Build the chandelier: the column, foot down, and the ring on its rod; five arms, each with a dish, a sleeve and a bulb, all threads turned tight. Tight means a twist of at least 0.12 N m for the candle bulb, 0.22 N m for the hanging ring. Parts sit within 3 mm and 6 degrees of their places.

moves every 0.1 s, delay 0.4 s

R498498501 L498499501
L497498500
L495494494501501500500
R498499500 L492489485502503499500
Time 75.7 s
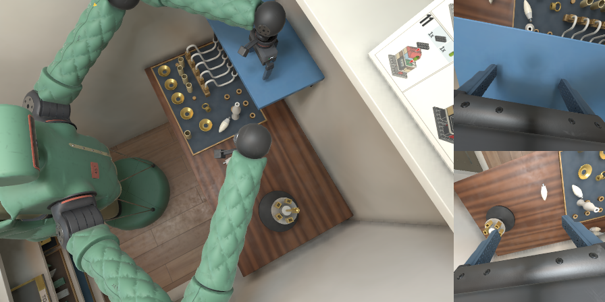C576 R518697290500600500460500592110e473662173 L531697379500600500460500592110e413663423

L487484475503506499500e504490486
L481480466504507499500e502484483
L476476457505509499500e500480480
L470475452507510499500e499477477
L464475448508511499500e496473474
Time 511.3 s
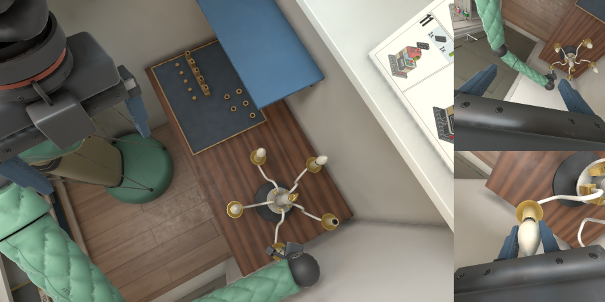C576 R556737211500600502541498591034e435688170 L463570264498596471577520561110e459556400

R499499501500553501500
R499499501500554501500e505514513
R499499501500554500500
R498499502500555500500
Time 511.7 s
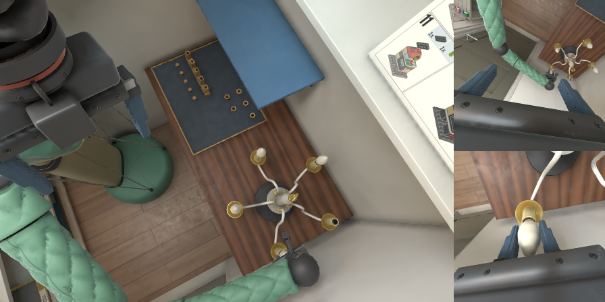C576 R556737211500600502595499530034e435692173 L462570264498596471577520561110e459556400

R498498502500550501500
R499498502500535501500
R499499502500520500512e507505509
R499499501500508500500
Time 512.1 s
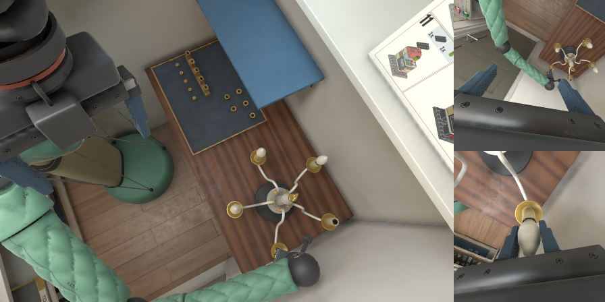C576 R556738211501600502581500441034e434698176 L463570264498596471577520561110e459556400

hold
hold
hold
R498497501
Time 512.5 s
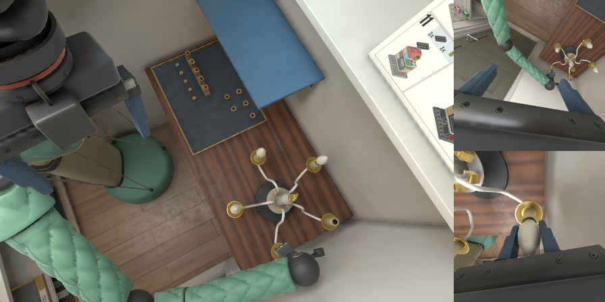C576 R556738211500600501555501416045e434701178 L462570264498596471577520561110e459556400

hold
hold
R499498501
R499498501500489499500
R499498501500466499500
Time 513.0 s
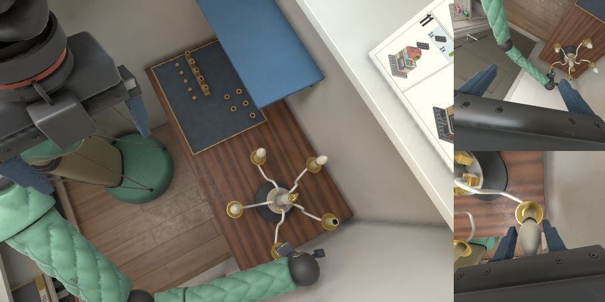C576 R556738211500600501555501416046e434701178 L463570264498596471577520561110e459556400

R499498501500450499500
R499497501500445499500
R498497501500446499500e507486496
R498498501500445499500
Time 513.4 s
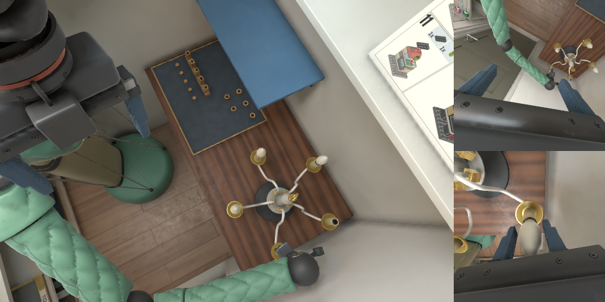C576 R556738211500600502580501440046e434699177 L462570264498596471577520561110e459556400

R498497500500447499500
R498498501500446499500
R499497501500446499500
R499498501500446499500
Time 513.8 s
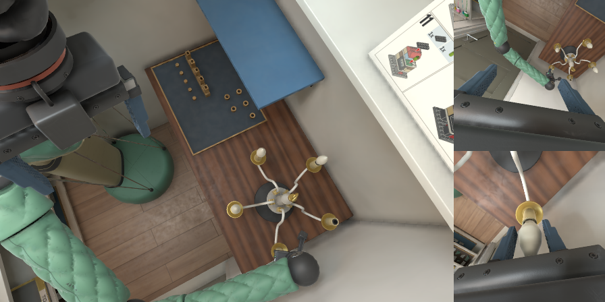C576 R556738211501600502600499508046e435693173 L462570264498596471577520561110e459556400

R499498501500446499500e509491501
R499498501500446499500
R498497500500446499500
R498497501499446499500
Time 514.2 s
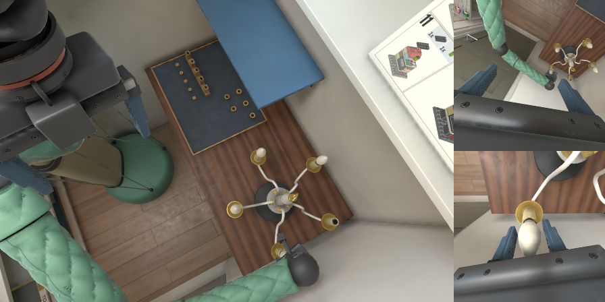C576 R556738211501600502562498579046e435688170 L462570264498596471577520561110e459556400

R499498501499447499500
R499498501500459500500
R499498501500471500482
R499498501500485499500
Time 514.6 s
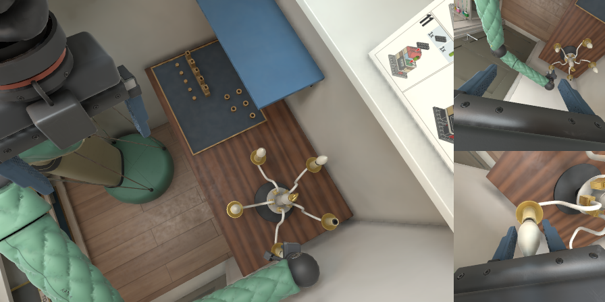C576 R556738211500600501483499598046e435684168 L463570264498596471577520561110e459556400

R498498501500495500500
hold
R498498501500502500500
R499498501500518500500e506503506
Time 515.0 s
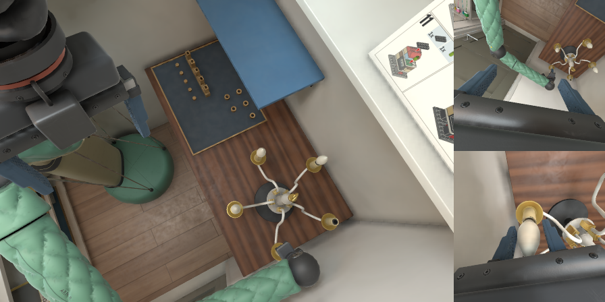C576 R557738211500600502441499581035e436682168 L463570264498596471577520561110e459556400

R499498501500538500500
R499498501500549501500
R498498501500551501500
R499498501500551500500
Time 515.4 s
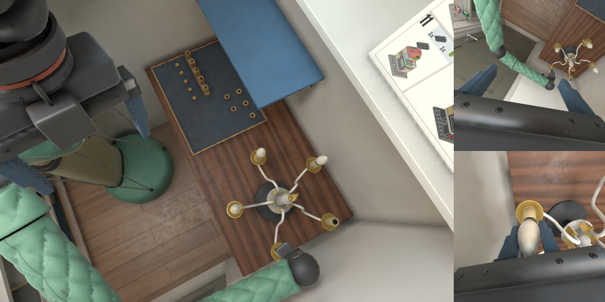C576 R556738211500600502450499586034e436682168 L462570264498596471577520561110e459556400

R499498501500552500500
R498498501500552501500e506510510
R498498502500552501500
R499499502500551500500
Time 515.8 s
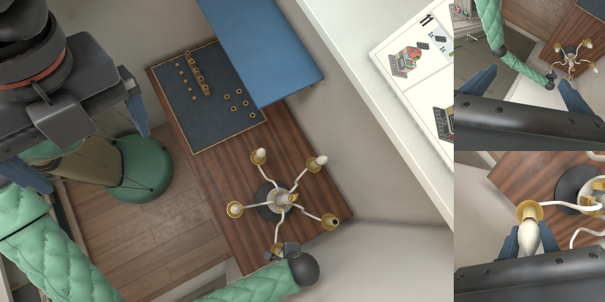C576 R556738211500600501524499597034e435686169 L463570264498596471577520561110e459556400

R499499501500550500500
R499498502500545500500
R499498502500538500500
R499499502501535500500e506509510
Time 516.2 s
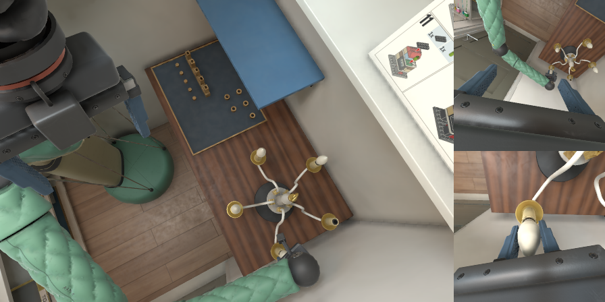C576 R556738211500600501586499551034e435690171 L462570264498596471577520561110e459556400

R499499502501534500500
R499499502500534500500
R499498501500535500500
R499498501500536501500
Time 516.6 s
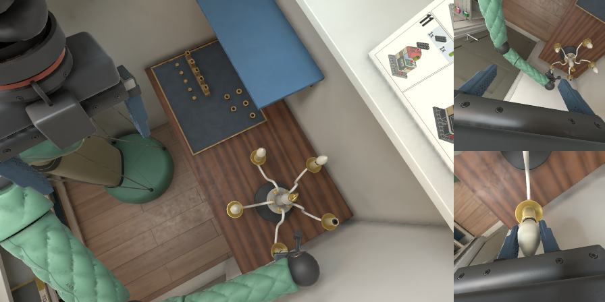C576 R556738211500600501600500492034e435694173 L462570264498596471577520561110e459556400

R499498501500535501500
R499499501500529500500e506507510
R498498500499522500504
R499498500499515500500
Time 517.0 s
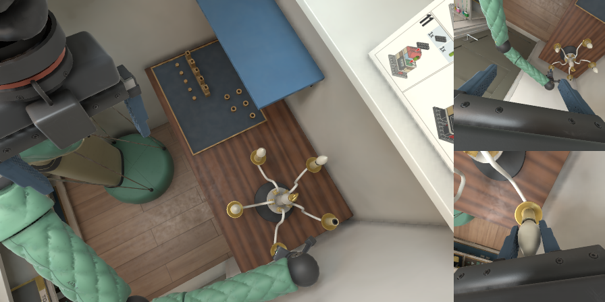C576 R556738211500600502579501438035e435698176 L462570264498596471577520561110e459556400

R499498501500509500500
R499498501500505500500
hold
R499498501500501500500
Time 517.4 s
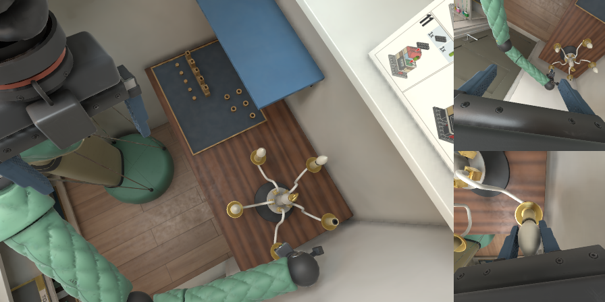C576 R556738211500600501559501419034e434700178 L462570264498596471577520561110e459556400

R498498501500501500504
hold
hold
R499498501500501500512
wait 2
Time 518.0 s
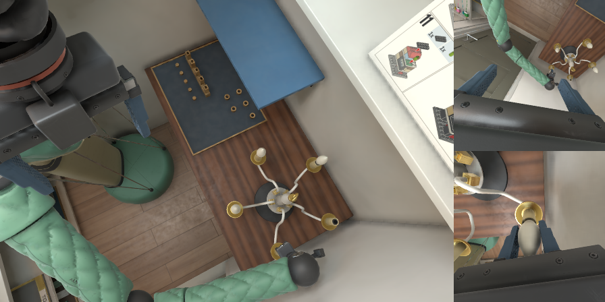C576 R556738211500600501555501417034e434701178 L463570264498596471577520561110e459556400

hold
hold
hold
R503488504
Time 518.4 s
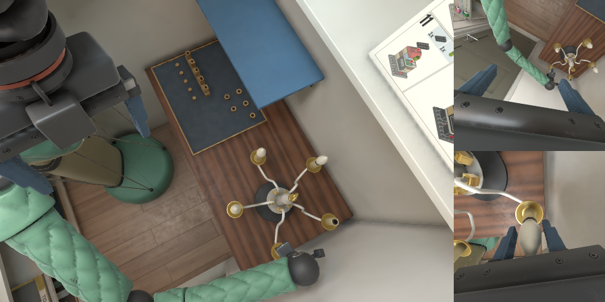C576 R556738211500600501555501416046e434701178 L463570264498596471577520561110e459556400

R507476507500499500500
R509467513500497500500
R506465518500494500500
R497473528500490499500
R486486538500486499500e508501507
R475499545500482500500e501506505
